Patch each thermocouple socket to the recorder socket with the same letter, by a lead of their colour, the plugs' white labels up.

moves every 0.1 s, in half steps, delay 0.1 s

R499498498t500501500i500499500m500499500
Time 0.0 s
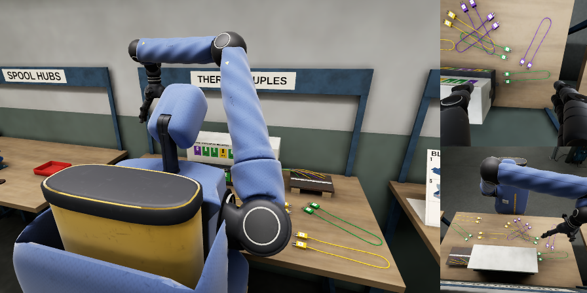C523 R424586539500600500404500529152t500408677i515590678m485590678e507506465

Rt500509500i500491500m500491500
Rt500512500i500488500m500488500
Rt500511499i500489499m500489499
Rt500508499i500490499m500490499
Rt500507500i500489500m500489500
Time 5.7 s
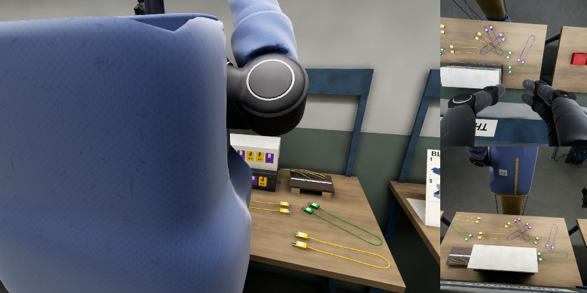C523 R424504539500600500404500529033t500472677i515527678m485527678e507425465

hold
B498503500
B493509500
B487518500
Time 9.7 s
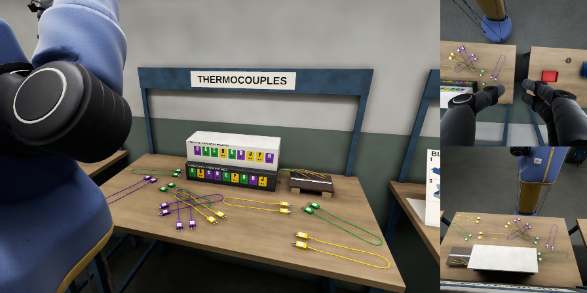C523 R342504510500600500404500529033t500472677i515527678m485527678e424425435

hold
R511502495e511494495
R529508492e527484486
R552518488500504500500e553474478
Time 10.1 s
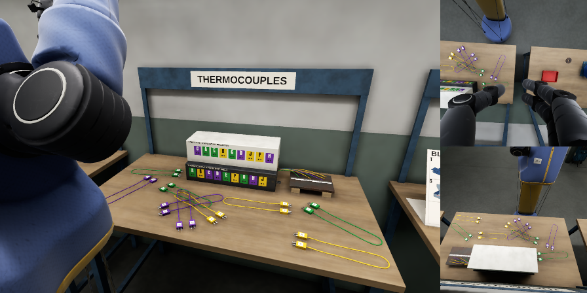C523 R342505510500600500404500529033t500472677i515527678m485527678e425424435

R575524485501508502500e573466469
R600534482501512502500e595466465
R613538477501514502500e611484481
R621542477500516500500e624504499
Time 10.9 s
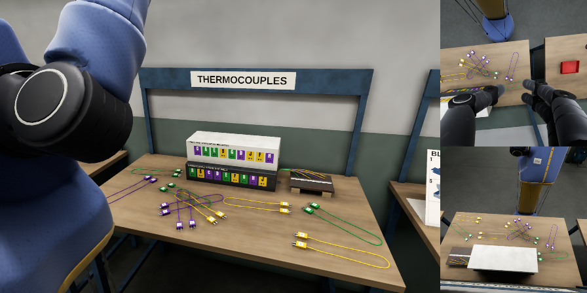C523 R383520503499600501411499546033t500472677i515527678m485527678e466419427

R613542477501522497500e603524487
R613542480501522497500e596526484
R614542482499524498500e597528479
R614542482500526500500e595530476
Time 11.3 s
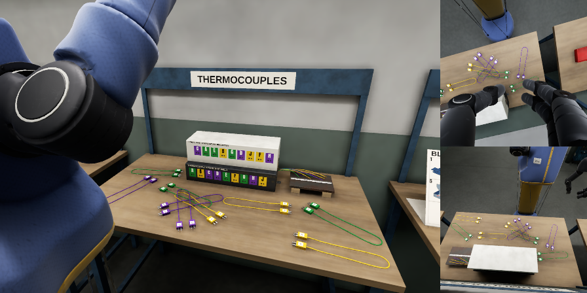C523 R407530499500600501420499559033t500472677i515527678m485527678e489424424

R613542480502524499500e593532472
R612542479501524497500e589534470
R614542479499526498500e586534467
R613542480499526498500e583534465
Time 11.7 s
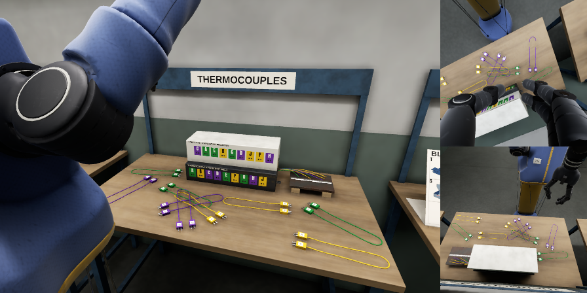C523 R433539495500600502432499573033t500472677i515527678m485527678e510430417

R613542480501526497500e580538461
R613546480501526497500e579542460
R611548481502526499500e576542459
R608554481502526499500e573544461
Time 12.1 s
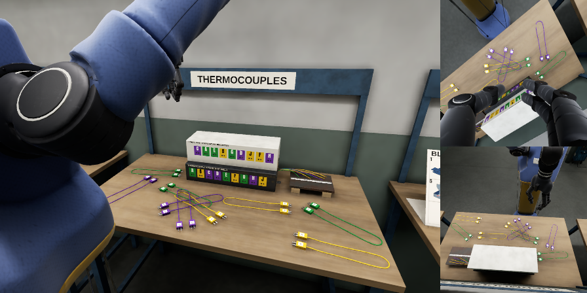C523 R457549491500600502447499585033t500472677i515527678m485527678e527438408

R606558480501528497500e568548465
R601564484501526497500e564554470
R595566486501524497500e567564473
R591572483501526497500e566572476
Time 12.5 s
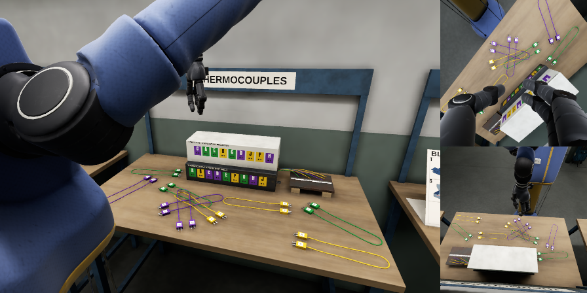C523 R481562488501600502465498594033t500472677i515527678m485527678e542448400

R591578483501526497500e561570475
R589584485502526499500e554566472
R587586486502524499500e549564473
R586586484501524497500e546564475
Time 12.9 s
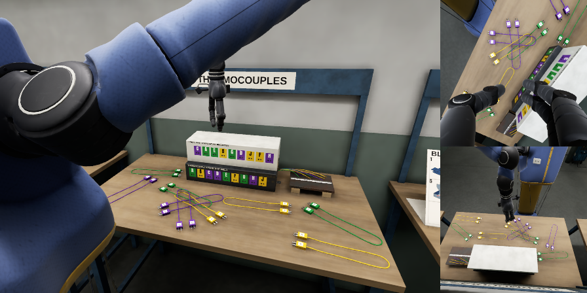C523 R500579484501600502483498598033t500472677i515527678m485527678e554461395

R585584485501524497500e542562476
R586586484501524497500e541562474
R586586484503522498500e538562471
R589586484503520498500e533560474
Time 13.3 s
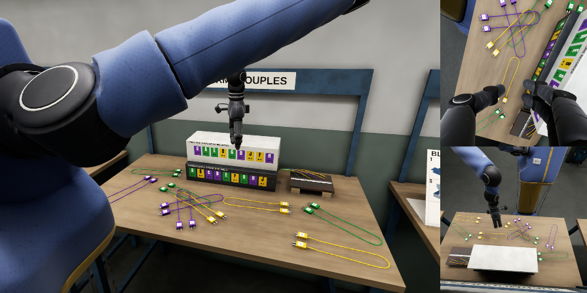C523 R519598481502600501500499600033t500472677i515527678m485527678e563474389

R586586484502520499500e532560476
R587586486502520499500e528560478
R587586486501518497500e525558483
R587586486501516497500e521556485
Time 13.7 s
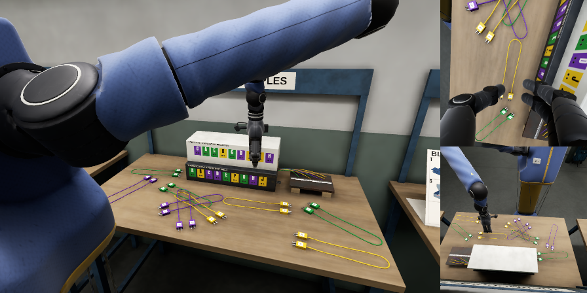C523 R538617478503600501515498599033t500472677i515527678m485527678e570486384

R587586486502516499500e520554486
R585588485502512499500e518556487
R580590486e514554495
R565584489e516568491
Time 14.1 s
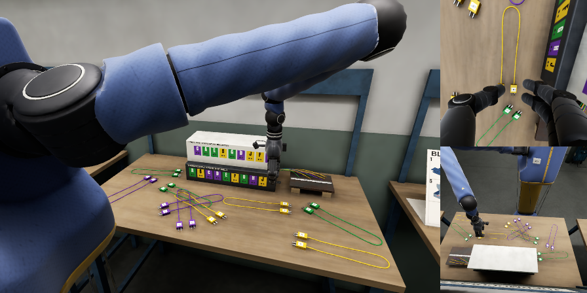C523 R557636475503600501526499597033t500472677i515527678m485527678e573496382

R549574490503500498500e514566493
R529556492e511558495
R512536496e508550497
R502518499e504538499
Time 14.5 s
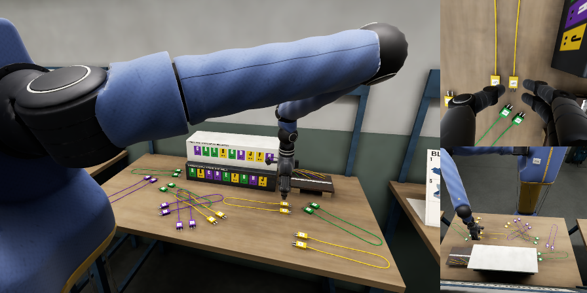C523 R569652473504600501526498597033t500472677i515527678m485527678e576508380

Re501518502
hold
hold
hold
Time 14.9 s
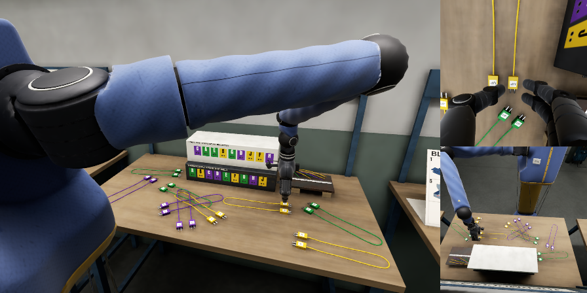C523 R569655473504600501526497597033t500472677i515527678m485527678e577512379

hold
R496496501
hold
hold
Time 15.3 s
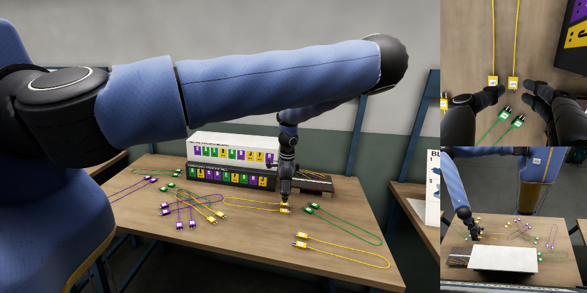C523 R569655473504600502526497597033t500472677i515527678m485527678e577512379

R496496498
hold
hold
R497510499e503526501
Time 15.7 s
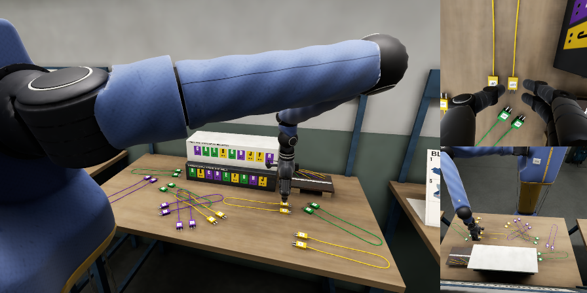C523 R569655473504600502526497597033t500472677i515527678m485527678e577512379

R500524500e504544499
R501534497e504552499
R500532500e503546501
R499526498e501538502
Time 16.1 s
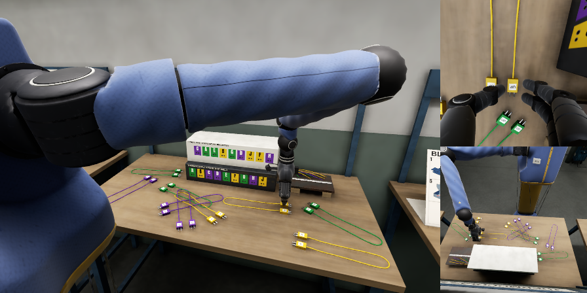C523 R569660473504600501526498597033t500472677i515527678m485527678e577519379

R496520498t500504500i500495500m500495500e499534503
R497510499t500505500i500494500m500494500
R497504499t500505500i500494500m500494500
R499502498t500505500i500494500m500494500
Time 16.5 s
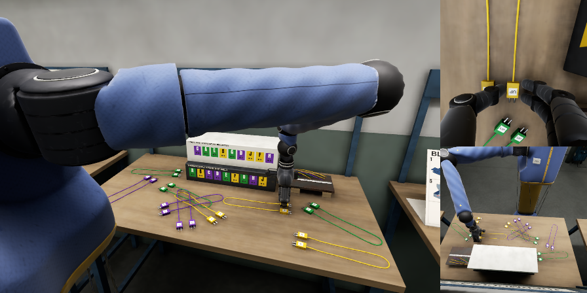C523 R569665473504600501526498597027t500474677i515524678m485524678e578524379

Rt500501500i500499500m500499500
Rt500511496i500491497m500491497
Rt500522491i500484493m500483493
Rt500525489i500481492m500481492
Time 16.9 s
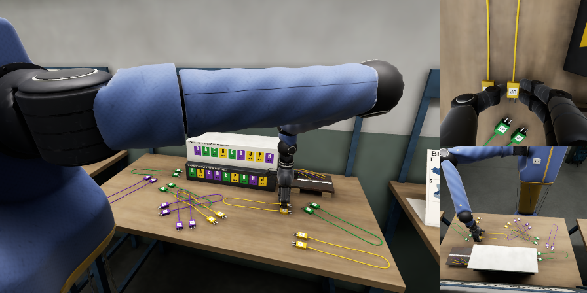C523 R569665473504600501526498597022t500476677i515520678m485520678e578525379

hold
hold
R497488499500494500500
R497472499500484500500
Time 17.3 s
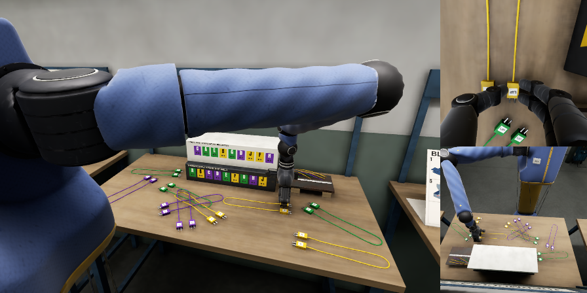C523 R569665473504600501526498597019t500478676i515519678m485519678e578525379

R494448499502462499500
R487426499501440497500
R468412503501422497500e501456487
R448410509499412498500e497454499
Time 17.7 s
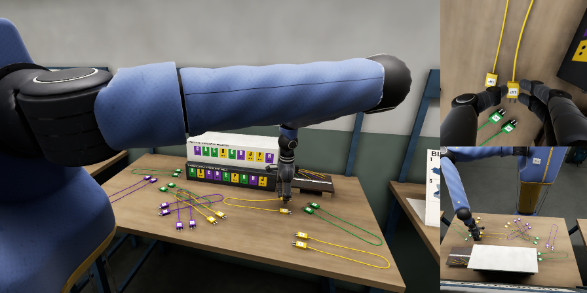C523 R569656474504600503500497600019t500478676i515519678m485519678e579520375

R424432516499408498500e493464517
R406464526499406498500e487474538
R411504540499408498500e480488565
R428532555499414498500e476504578
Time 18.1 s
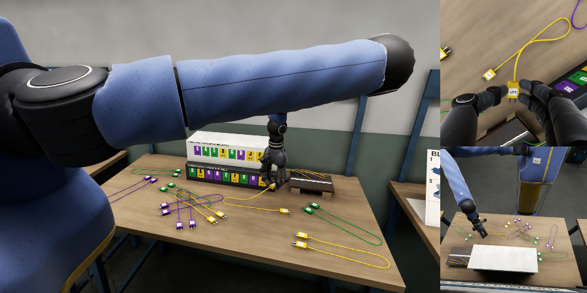C523 R554643477503600505438497579019t500478676i515519678m485519678e577512378

R458548558500426500500e481534567
R487552551500440500500e485544552
R501540536500464500500
R502524520
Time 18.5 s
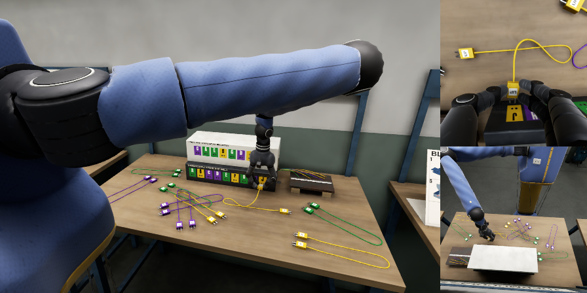C523 R545652489500600505406498535019t500478676i515519678m485519678e573516392

R498508508503498501500
hold
hold
hold
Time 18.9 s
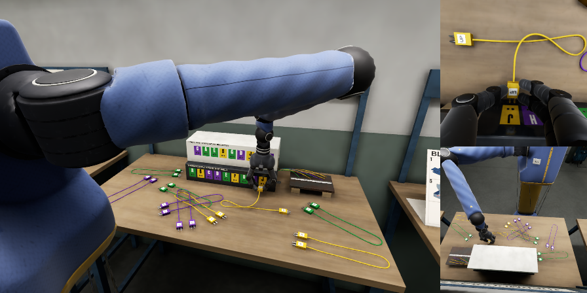C523 R545656492499600505404498529019t500478676i515519678m485519678e572518395

hold
hold
R498496501
R501498504
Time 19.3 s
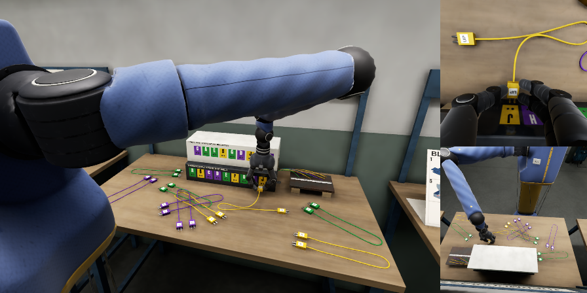C523 R545656492499600505404498529019t500478676i515519678m485519678e572518395

R503500508
R506502508498500501500
R507502510
R506500513
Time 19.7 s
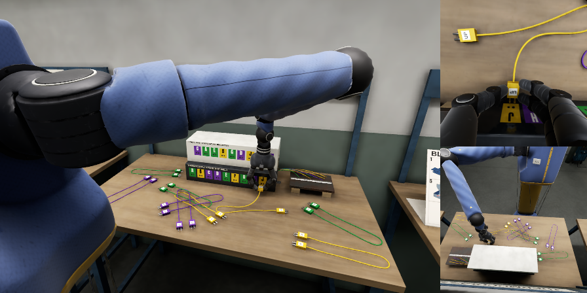C523 R546656494499600505404498529019t500478676i515519678m485519678e571518397

R502498513
R501496512
R498496508
R500496507
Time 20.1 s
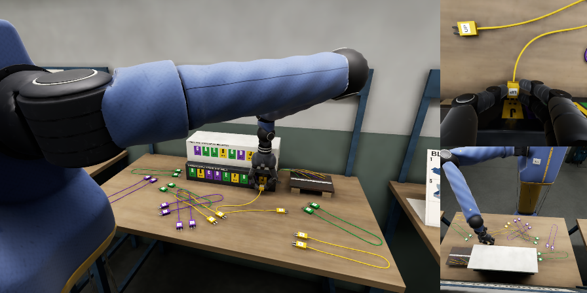C523 R548657496499600505404497529019t500478676i515519678m485519678e570519399

R500496507
R501496509
R502496510
R502496510
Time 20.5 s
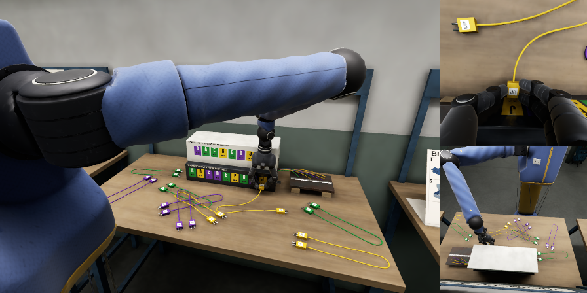C523 R548657498499600504404497529019t500478676i515519678m485519678e570519400

hold
hold
R498496501t500518493i500486495m500486495
R499498498502500499500t500506498i500495498m500495498
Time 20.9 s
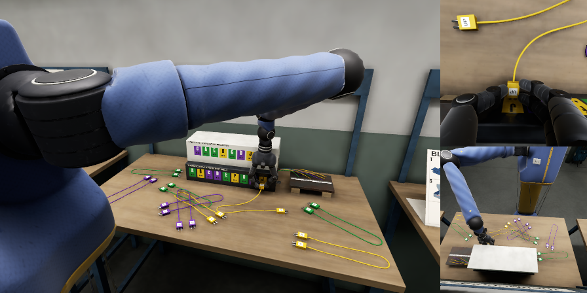C523 R548657499499600504404497529019t500478676i515519678m485519678e569519401

R498498497505496497500t500499500i500501500m500501500
R495500496512490492500t500498500i500502500m500502500
R493504493519482489500
R490506490524476486500m500501500e524528447
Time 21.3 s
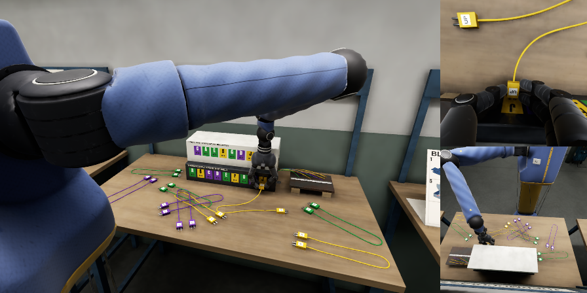C523 R548657499501600508403499525023t500476676i515521678m485521678e570519398

R492506488524476486500e525532441
R495506489521478485500t500499500m500496500
R495504493513486491500t500510497i500492498m500492498
Rt500520493i500484495m500485495
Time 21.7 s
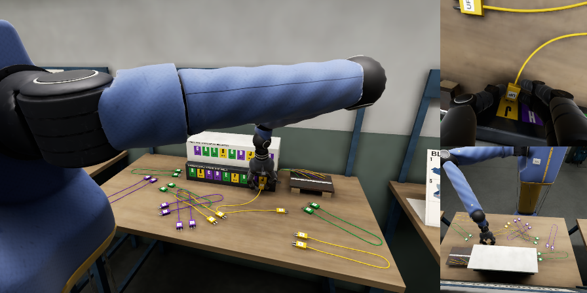C523 R547659497508597525401506509025t500475676i515522678m485521678e575523388

Rt500521492i500484494m500486494
R498496501t500521492i500485495m500484494
R500494500t500523490i500485494m500482493
Rt500524489i500484493m500480492
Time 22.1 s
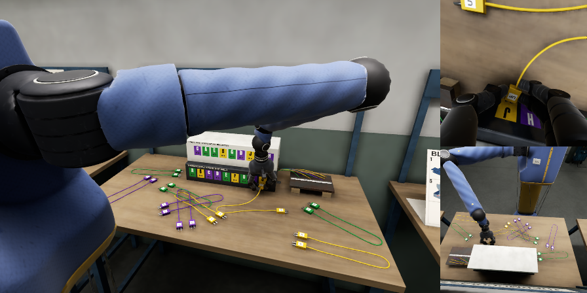C523 R548659497509596527401507507015t500479675i515515676m485518677e576523386

R499494498t500526488i500482493m500478491
Rt500524489i500484494m500479492
Rt500523490m500480492
R499494498502500499500t500522490i500486494m500481492
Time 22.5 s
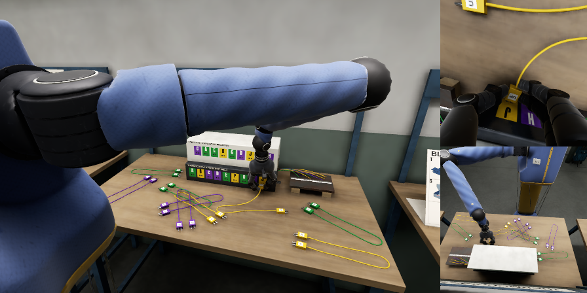C523 R548659497509596527400507507014t500480675i515514676m485518678e576523386

Rt500521491i500486495m500481493
Ri500487495m500482493
R500496500500500500500t500520491
R503496501498492501500t500520492
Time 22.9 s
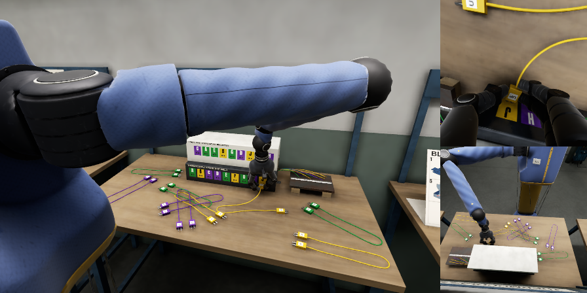C523 R548659497509596527400507507014t500480675i515514676m485519678e576523385

R504494499499486503500t500519492i500488495m500483493
R506494501
R505496507500496500500i500488496m500483494
R504496512
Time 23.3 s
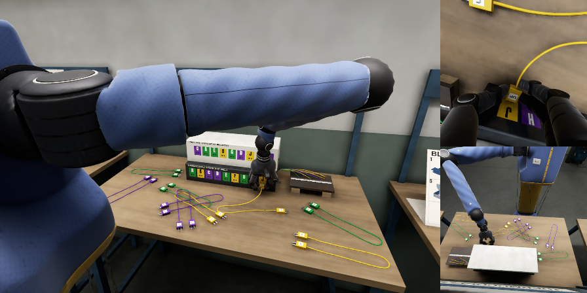C523 R549659497506596527400506500014t500480675i515515676m485519678e576523384

R505494518t500518493m500483494
R505494521t500517493
R505494521t500516493i500488495m500483494
Rt500515494i500488496m500483494
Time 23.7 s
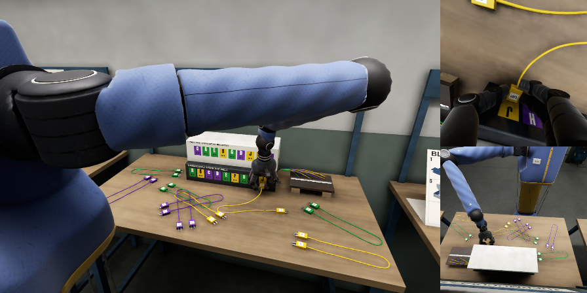C523 R549659498505596526400506499014t500481675i515516677m485520678e576524386

Rt500514494i500489496m500484494
hold
hold
R500496507t500512495i500490497m500486495
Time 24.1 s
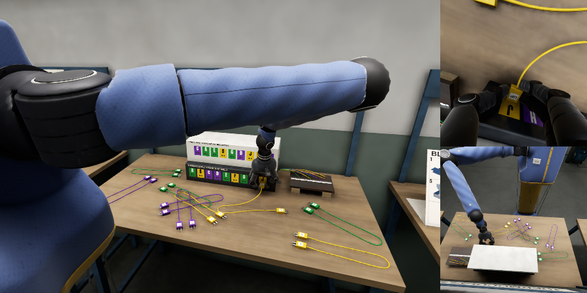C523 R549659498505596526400506499014t500481675i515516677m485520678e575524386

R497496502t500505498i500497499m500493497
R497496502t500497500i500505501m500501499
R497494502t500494501i500508501m500504500
R495488503t500494501i500509502m500504500
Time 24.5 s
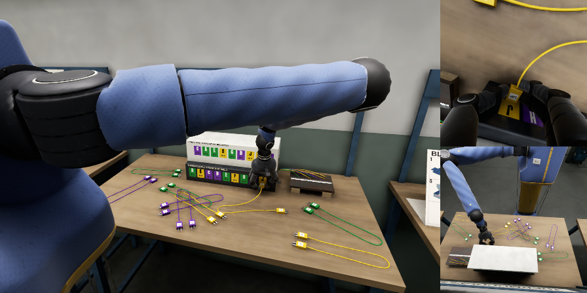C523 R549659498505596526400506499017t500480676i515517676m485521678e576524386

R493480500t500493501i500511502m500505500
R488476486i500511501m500504500
R483474468500502500500i500508501
R465470449498506501500i500501500e507488475
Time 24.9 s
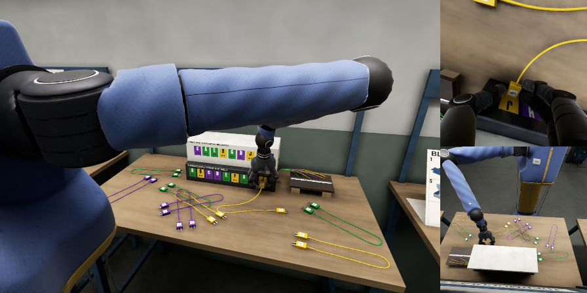C523 R548656498506596527400506499032t500472677i515528678m485526678e576523384

R441464446497510502500i500497500
R409464463496514501500
R386472487494516502500
R377484512492516503500e470490587
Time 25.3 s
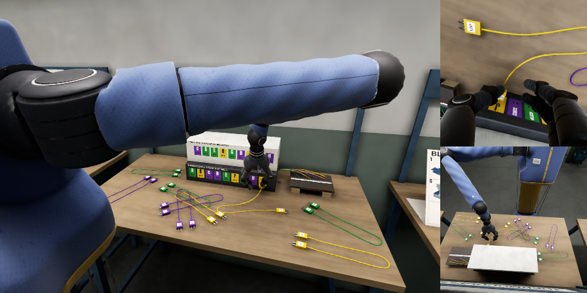C523 R537650489507597525400505506034t500471677i515528678m485527678e577520381

R377492529492516503500e457490610
R375494538492518503500e450496615
R378496538493518505500e445502611
R379496540493518505500e440500607
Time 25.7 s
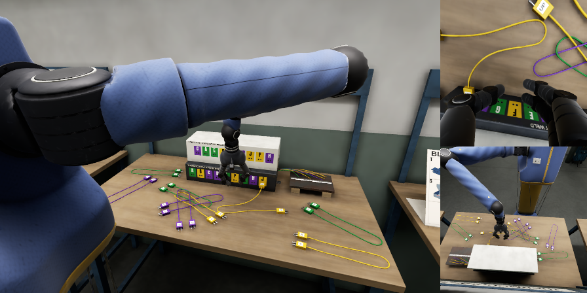C523 R512648493508598520402504518034t500471677i515528678m485527678e569518402

R381494539493518505500e433504607
R381494539493520505500e430504602
R379494543495520506500e426508597
R382496540496520505500e425516591
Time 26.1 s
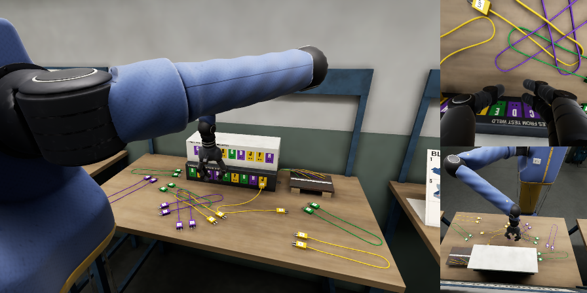C523 R487647502507599514405502532034t500471677i515528678m485527678e554517425

R382496540496520505500e423516585
R381496539496520505500e419514580
R381498539495518506500e419518576
R382492540496518505500e417518570
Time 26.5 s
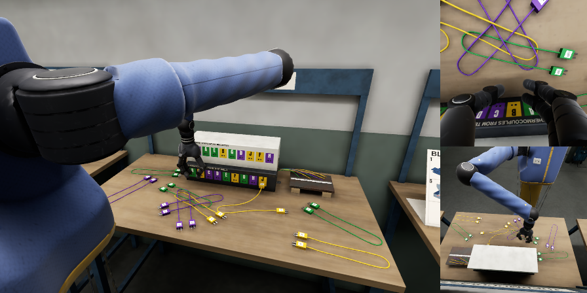C523 R463648511506599510411501546034t500471677i515528678m485527678e537519444

R382494540496518505500e413516568
R383500538496516505500e416522561
R385492541499514506500e412514556
R383504538498514504500
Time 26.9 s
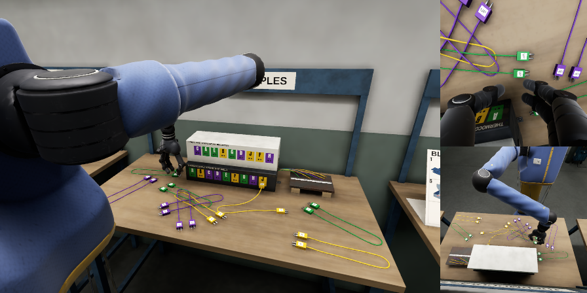C523 R438646520503600506418499557034t500471677i515528678m485527678e519522459

R384506539498512504500
R399512533499508503500
R418524525
R450528515501502502500e456524521
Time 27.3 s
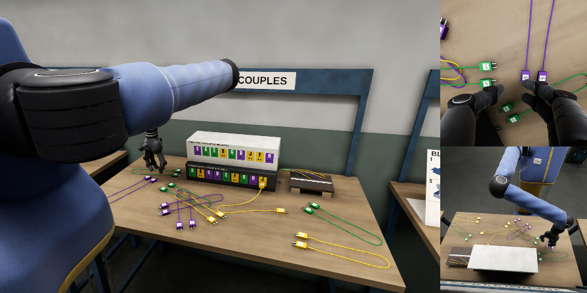C523 R415649528501600504423499564034t500471677i515528678m485527678e499527469

R477526506
R493514500
hold
hold
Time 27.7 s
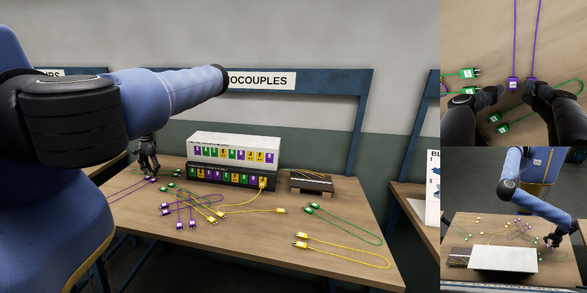C523 R408654530501600504423498564034t500471677i515528678m485527678e493531472

hold
hold
hold
hold
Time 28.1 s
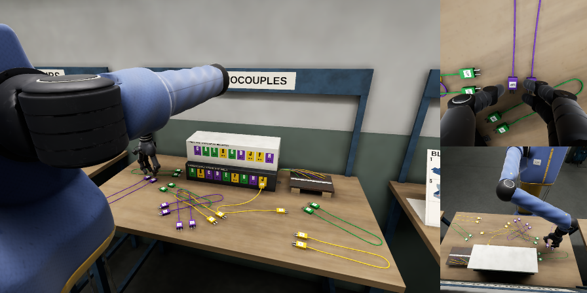C523 R408654530500600504423498564034t500471677i515528678m485527678e493531472

R499500498
hold
R499498498
hold
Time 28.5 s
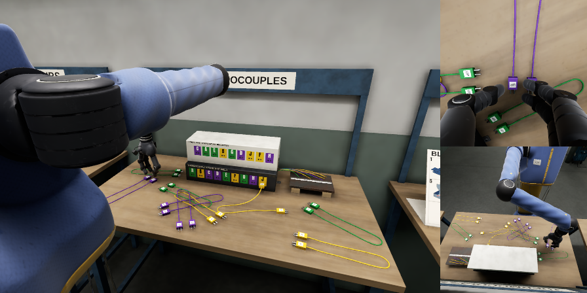C523 R408654530500600504423498564034t500471677i515528678m485527678e493531472

hold
R489500488
R482504478500498500500
R475512471e491508501
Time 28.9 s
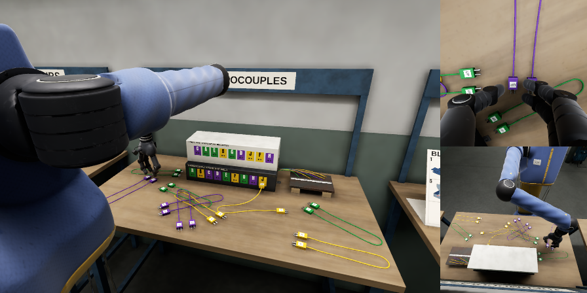C523 R408654530500600504423498564034t500471677i515528678m485527678e493531472

R475518471500498500500
R478526476502498499500
R485534481
R490528490500498500500
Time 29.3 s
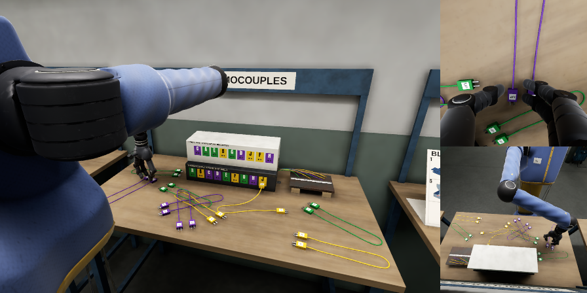C523 R404658524501600504422498563034t500471677i515528678m485527678e491533472

R497524495
R500514500
R501506504
R508500512
